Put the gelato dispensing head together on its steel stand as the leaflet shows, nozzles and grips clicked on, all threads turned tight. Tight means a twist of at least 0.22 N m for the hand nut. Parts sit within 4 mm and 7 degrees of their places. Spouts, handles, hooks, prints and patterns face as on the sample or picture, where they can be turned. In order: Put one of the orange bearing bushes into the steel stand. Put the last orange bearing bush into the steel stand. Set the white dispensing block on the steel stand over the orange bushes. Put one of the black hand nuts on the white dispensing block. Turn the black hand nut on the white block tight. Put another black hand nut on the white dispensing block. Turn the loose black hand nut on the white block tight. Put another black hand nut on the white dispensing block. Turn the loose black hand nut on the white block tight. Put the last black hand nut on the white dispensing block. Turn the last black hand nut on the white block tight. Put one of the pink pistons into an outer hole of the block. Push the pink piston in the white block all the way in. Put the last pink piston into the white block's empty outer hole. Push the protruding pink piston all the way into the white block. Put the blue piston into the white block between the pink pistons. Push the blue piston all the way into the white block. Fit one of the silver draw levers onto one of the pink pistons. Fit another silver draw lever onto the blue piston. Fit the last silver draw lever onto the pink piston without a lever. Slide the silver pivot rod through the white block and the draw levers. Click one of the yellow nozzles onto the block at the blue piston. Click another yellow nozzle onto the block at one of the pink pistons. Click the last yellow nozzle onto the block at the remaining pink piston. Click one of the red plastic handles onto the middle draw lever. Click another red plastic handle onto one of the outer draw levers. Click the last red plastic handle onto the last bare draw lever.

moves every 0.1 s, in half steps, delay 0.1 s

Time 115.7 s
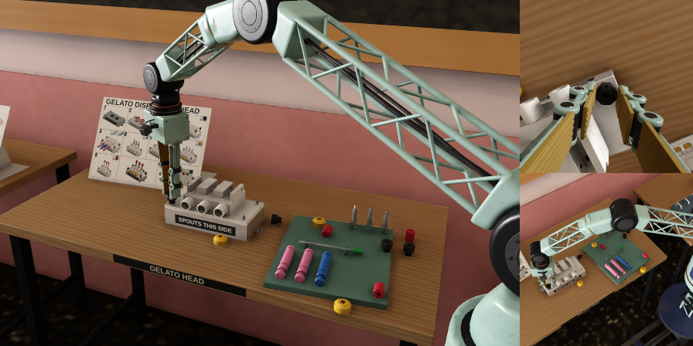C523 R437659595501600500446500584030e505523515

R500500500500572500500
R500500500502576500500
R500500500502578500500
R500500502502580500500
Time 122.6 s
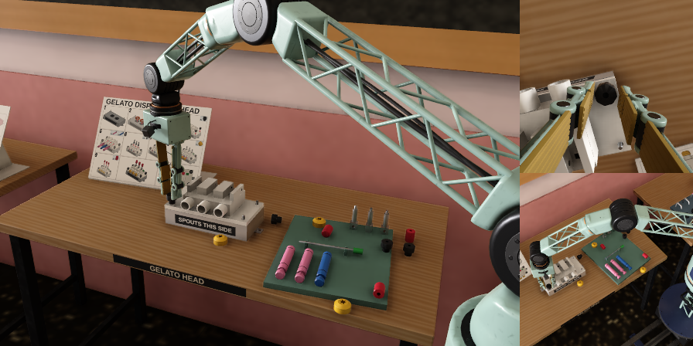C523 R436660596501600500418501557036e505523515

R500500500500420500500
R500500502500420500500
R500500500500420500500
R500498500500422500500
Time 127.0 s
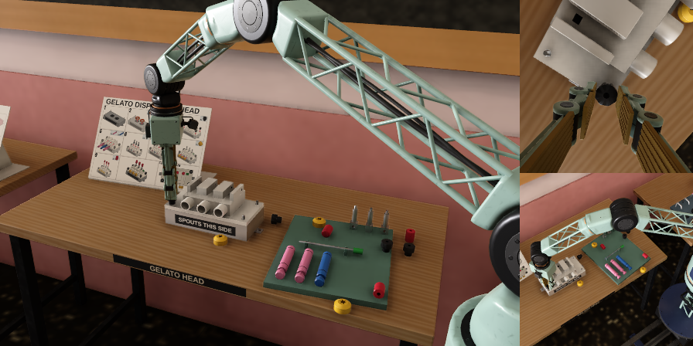C523 R437660595501600501491501400030e506523515

R500502500500570500500
R500502500500544500500
R502502500500518500500
hold
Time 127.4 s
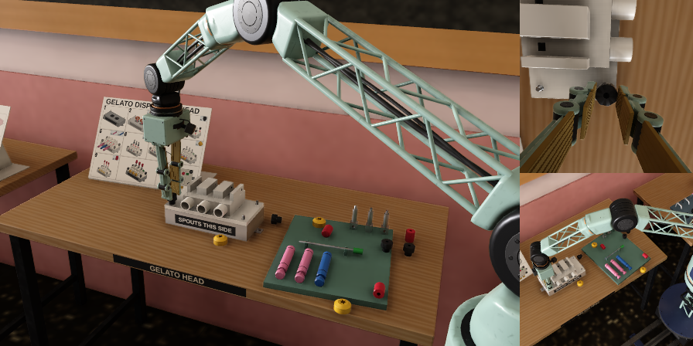C523 R437660595501600500452501413030e506523515

hold
R500500500500500500500
hold
hold
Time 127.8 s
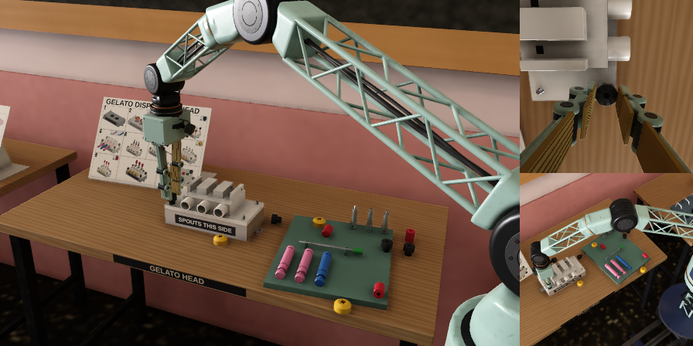C523 R437660595501600500450501414030e506523515

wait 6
R500500500500498500510
R502502500500490500506
R502502500500466502500
R500500502500442502500
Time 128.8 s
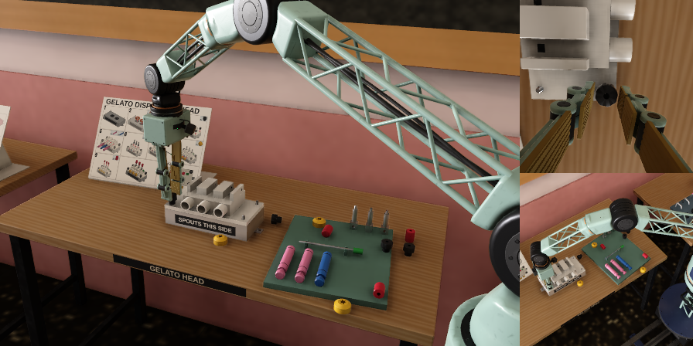C523 R437661595500600500460500408037e506523515

R500498502500428500500
R500500500500420500500
R500500500500418500500
R500500500500418500500
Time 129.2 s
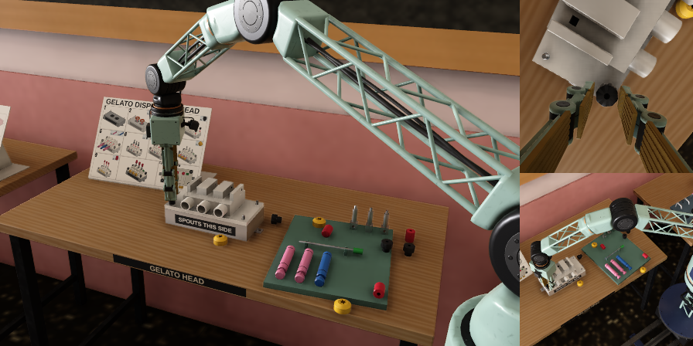C523 R437660596500600500517500401036e506523515

R500500500500418500500
R500500500500420500500
R500500500500420500500
R500500500500418498500
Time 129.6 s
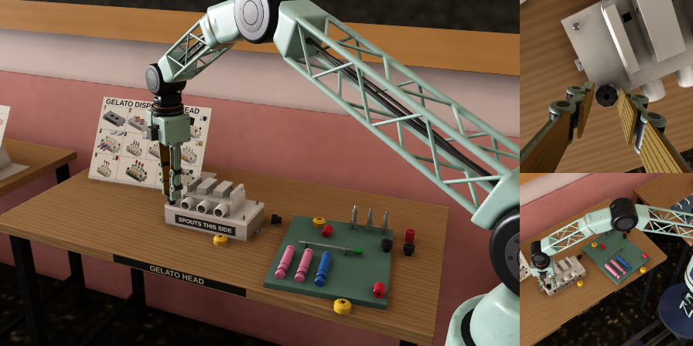C523 R437660596500600500571500429036e506523516

R500500500500418498500
R500500500500420500500
R500500500500420500500
R500500500500418500500
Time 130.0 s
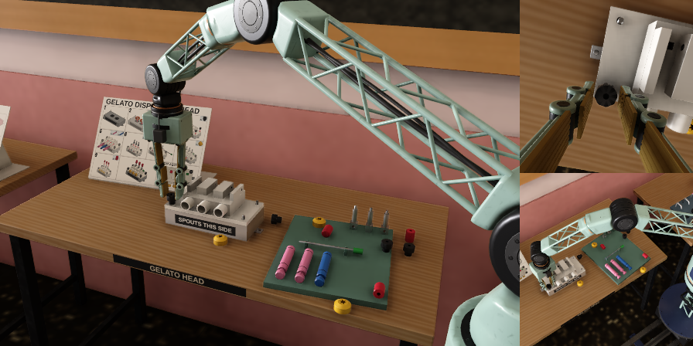C523 R437660596500600500599500483036e506523515

R498500500498418500500
R500500500498418500500
R500500500500420500500
R500500500500420500500
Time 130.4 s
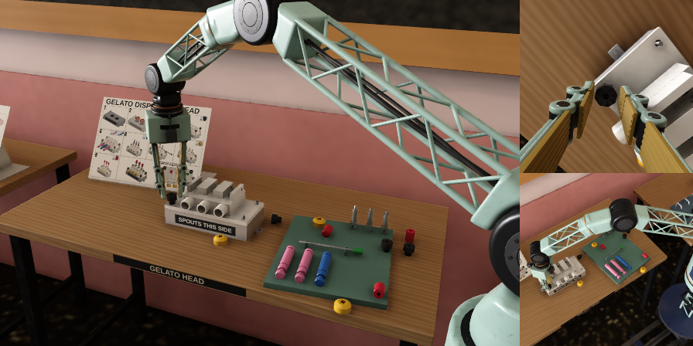C523 R437660595500600500590500544037e506523516

R500500500500418500500
R500502500500418500500
R500500498500420500500
R500500500500420500500
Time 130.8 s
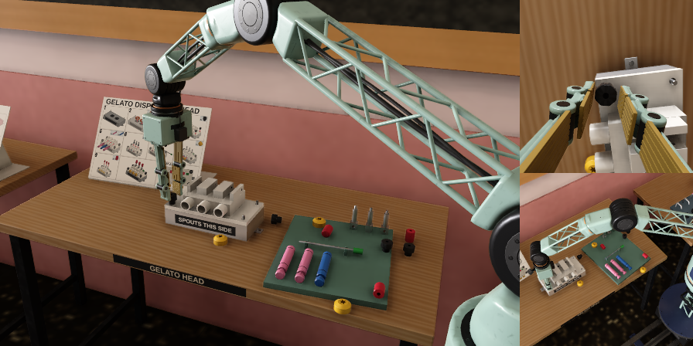C523 R437660595500600500548500588036e506523516

R500500500500418500500
R500500500500418500500
R500500500500418500500
R500500500500420500500
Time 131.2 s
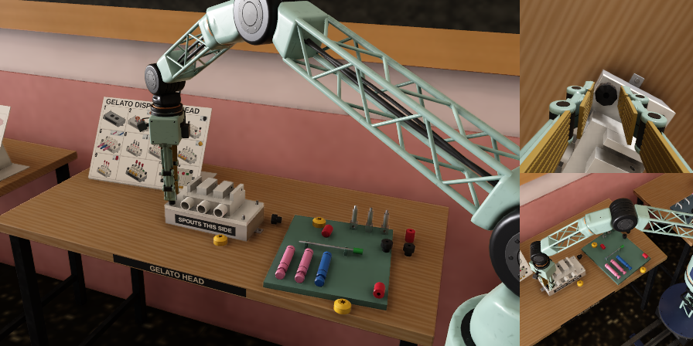C523 R437660595500600500487500599036e506523516

R500498500500420500500
R500500500500418500500
R500500502500418500500
R500500500500420500500
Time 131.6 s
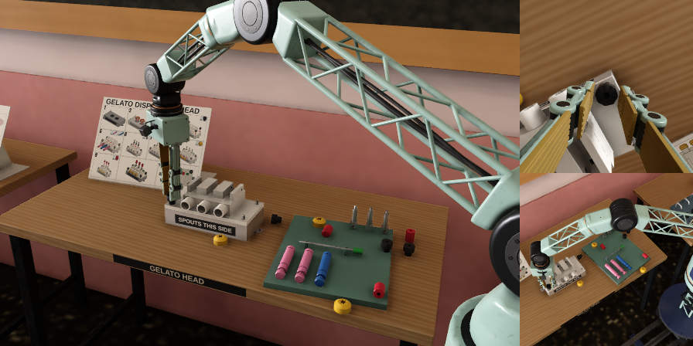C523 R437660595500600500432500574036e506523515

R500500500500420500500
R500500500500418500500
R500500500500418500500
R500500500500418500500
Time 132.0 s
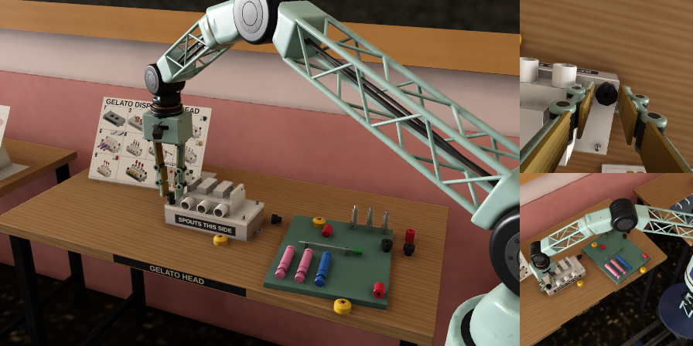C523 R437660595500600500402500521036e506523515

R500500500500418500500
R500500500500422500500
R500500500500428500500
R500500500500446500487
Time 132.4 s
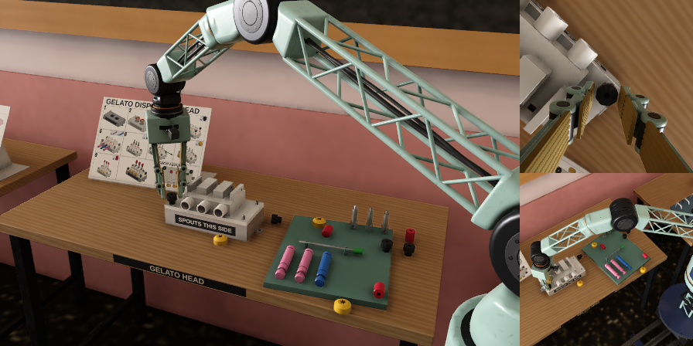C523 R437660595500600500407500463036e506523515

R500498500
R500498500500512500500
R500498500500544500500
R502500500500564500500
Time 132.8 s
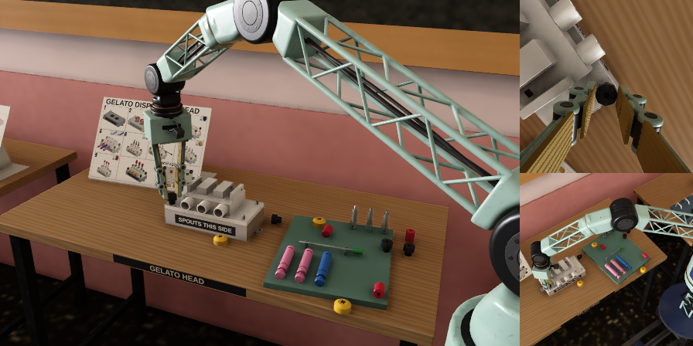C523 R437660595500600500406500466030e506523515

R502500500500576500500
R500500500500582500491
R500500500500582500500
R500500500500582500500
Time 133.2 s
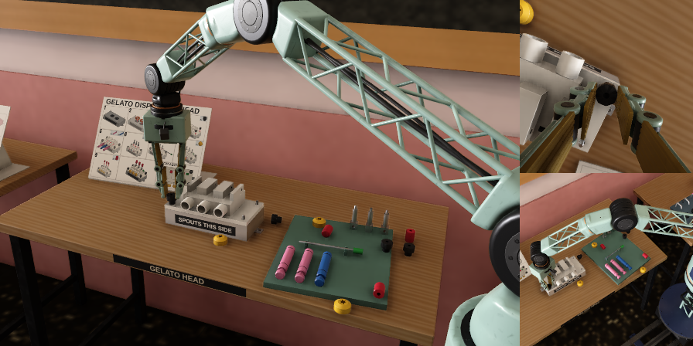C523 R437660595500600500403500525029e506523515

R502500500500582500500
R502500500500580500500
R500500500500580500500
R500500500500580500500
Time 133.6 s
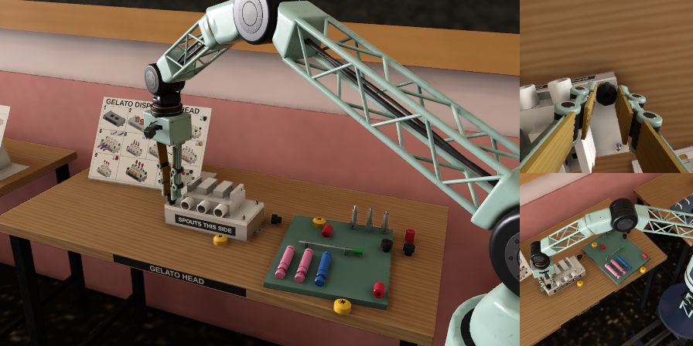C523 R437660595500600500435500576028e506523515

R500500500500582500500
R500500500500582500500
R500500502500580500500
R500500502500580500500
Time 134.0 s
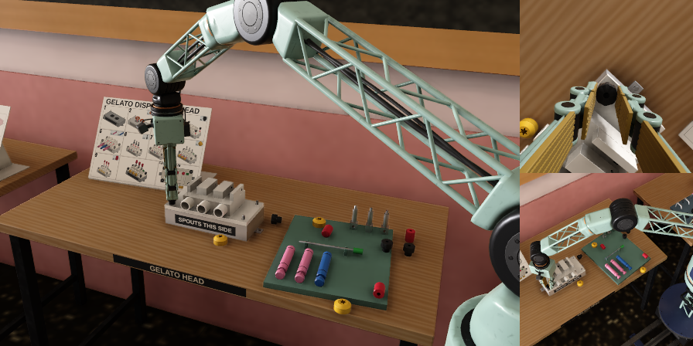C523 R437660595500600500491500600028e506523516

R500500502500582500500
R500500502500582500500
R500500502502580500500
R500500502502580500500
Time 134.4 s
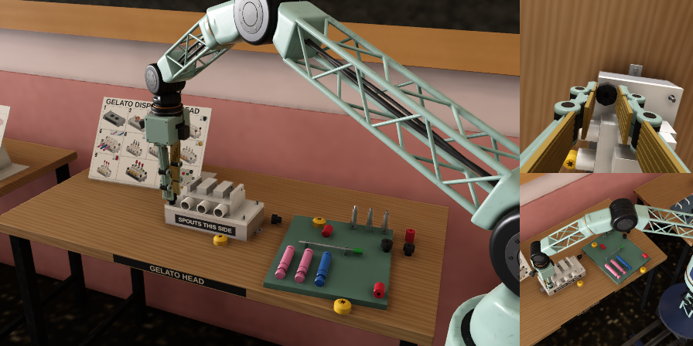C523 R437660595500600500550500586028e506523516

R500500502500582500500
R500500502500582500500
R500500502500580500500
R500500502500580498500
